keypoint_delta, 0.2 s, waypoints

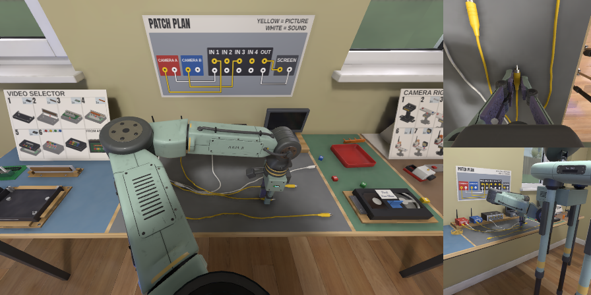R 160 533 347, 0 100 0, -5 0 -100, 13. Base. Head 0 41. Camera 551, 0 66 76, 100 0 0

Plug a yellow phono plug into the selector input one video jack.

R500500500499500487501500513 B500500500
